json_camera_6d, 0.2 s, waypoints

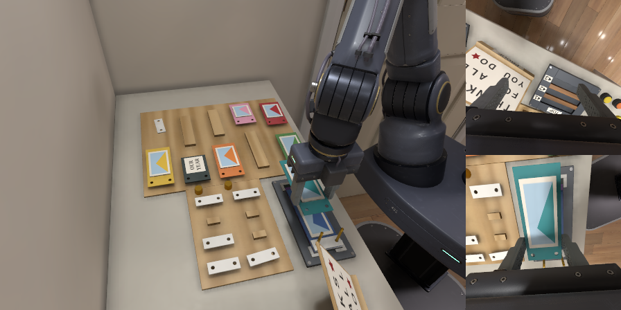R 150 75 596, -3 71 70, 97 -14 18, 57. L 296 217 298, -3 71 70, 56 59 -58, 110. Base. Camera 551, 3 -71 -70
{"right": {"position": [0.150, 0.075, 0.596], "rotation": [-0.229, -0.691, 0.686, 0.973, -0.142, 0.182], "gripper": 0.057}, "left": {"position": [0.296, 0.217, 0.298], "rotation": [0.827, -0.379, 0.416, 0.562, 0.592, -0.578], "gripper": 0.110}, "base": [0.000, 0.000, 0.000]}

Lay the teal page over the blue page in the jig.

{"right": {"position": [0.174, 0.108, 0.577], "rotation": [-0.215, -0.691, 0.690, 0.976, -0.129, 0.174], "gripper": 0.052}, "left": {"position": [0.296, 0.216, 0.298], "rotation": [0.827, -0.377, 0.417, 0.562, 0.592, -0.578], "gripper": 0.110}, "base": [0.000, 0.000, 0.001]}
